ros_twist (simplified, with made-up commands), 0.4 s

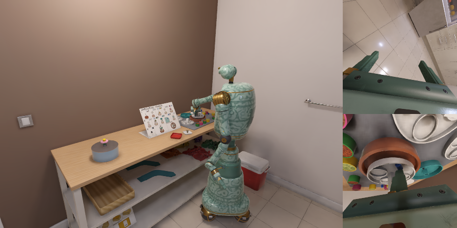R 498 -286 948, 24 -50 -83, 90 44 0, 0. L -78 326 588, -75 26 -60, -18 80 57, 110. Base. Camera -395 1623 1621, 52 -80 -30, -84 -54 0

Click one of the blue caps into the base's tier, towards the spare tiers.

right_twist: {linear: {x: 0.002, y: 0.001, z: -0.010}, angular: {x: 0.00, y: 0.00, z: 0.00}}
right_gripper: {position: 0.000}
left_twist: {linear: {x: 0.000, y: 0.000, z: 0.000}, angular: {x: 0.00, y: 0.00, z: 0.00}}
left_gripper: {position: 0.110}
cmd_vel: {linear: {x: 0.000, y: 0.000}, angular: {z: 0.000}}
